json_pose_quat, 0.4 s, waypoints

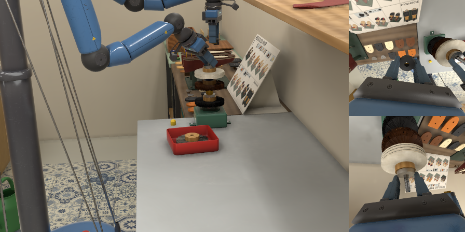R 602 -85 253, 66 17 -73, -24 97 0, 40. L 679 77 308, 0 0 -100, -54 -84 0, 38. Base. Camera -56 -1913 682, 25 91 -32, 96 -28 -4
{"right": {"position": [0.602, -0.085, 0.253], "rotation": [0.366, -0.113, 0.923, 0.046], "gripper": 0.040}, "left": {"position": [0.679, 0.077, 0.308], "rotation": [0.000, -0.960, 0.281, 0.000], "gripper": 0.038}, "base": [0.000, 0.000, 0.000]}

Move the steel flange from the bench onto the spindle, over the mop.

{"right": {"position": [0.602, -0.085, 0.252], "gripper": 0.060}, "left": {"position": [0.680, 0.077, 0.308], "gripper": 0.028}}
